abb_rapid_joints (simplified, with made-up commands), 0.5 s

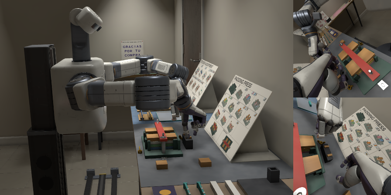R joints 103 52 -106 127 67 -51 45, 470 -105 888, 0 1 -100, 77 63 0, 15, tips 15 26 124, 15 68 126, 6 44 75, -10 40 66, -22 39 60. L joints 93 44 -93 113 114 -58 -38, 428 56 900, 0 0 -100, 18 98 0, 8, tips 18 -30 107, 18 -63 108, 6 -44 65, -10 -41 58, -21 -41 53. Torso joints 589. Base. Camera 212 -1449 1328, 6 98 -21, 100 -7 -3
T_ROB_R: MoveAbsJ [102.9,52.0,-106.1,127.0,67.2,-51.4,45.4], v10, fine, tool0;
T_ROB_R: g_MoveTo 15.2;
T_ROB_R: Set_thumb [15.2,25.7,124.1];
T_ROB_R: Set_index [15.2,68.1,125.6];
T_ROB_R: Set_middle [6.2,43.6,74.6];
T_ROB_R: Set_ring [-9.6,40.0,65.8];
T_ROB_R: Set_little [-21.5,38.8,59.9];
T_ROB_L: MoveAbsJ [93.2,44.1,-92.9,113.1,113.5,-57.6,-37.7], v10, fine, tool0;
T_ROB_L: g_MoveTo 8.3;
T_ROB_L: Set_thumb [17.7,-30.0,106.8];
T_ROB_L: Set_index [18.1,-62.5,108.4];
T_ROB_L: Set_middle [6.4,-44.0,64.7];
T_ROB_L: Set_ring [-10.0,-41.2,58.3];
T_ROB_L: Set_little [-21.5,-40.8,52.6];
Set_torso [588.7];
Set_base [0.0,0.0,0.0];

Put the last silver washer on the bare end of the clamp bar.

T_ROB_R: MoveAbsJ [102.7,52.0,-106.2,126.9,66.9,-51.3,45.5], v10, fine, tool0;
T_ROB_R: g_MoveTo 14.7;
T_ROB_R: Set_thumb [15.3,25.6,124.1];
T_ROB_R: Set_index [15.3,67.9,125.3];
T_ROB_R: Set_middle [6.2,43.6,74.7];
T_ROB_R: Set_ring [-9.6,40.0,65.3];
T_ROB_R: Set_little [-21.3,38.8,59.5];
T_ROB_L: MoveAbsJ [98.1,59.1,-97.6,133.2,99.1,-50.1,-10.3], v200, fine, tool0;
T_ROB_L: g_MoveTo 0.0;
T_ROB_L: Set_thumb [17.5,-32.8,104.4];
T_ROB_L: Set_index [18.9,-57.5,106.0];
T_ROB_L: Set_middle [6.4,-44.5,63.9];
T_ROB_L: Set_ring [-10.5,-41.6,57.9];
T_ROB_L: Set_little [-21.2,-40.8,52.5];
Set_torso [590.3];
